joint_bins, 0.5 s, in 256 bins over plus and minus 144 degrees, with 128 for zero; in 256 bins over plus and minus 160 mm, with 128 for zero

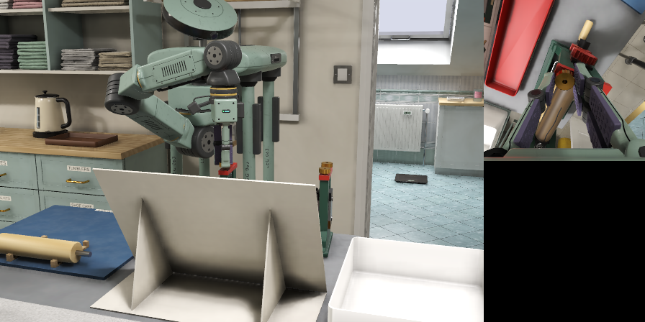R joints 20 118 -73 90 -61 105 140, 631 259 1077, 0 0 -100, -87 -49 0, 25. Torso joints 618. Base. Camera 1814 730 1358, -92 -33 -22, -34 94 -1

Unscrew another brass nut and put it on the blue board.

126 122 133 128 123 134 83 45 128 128 128 128
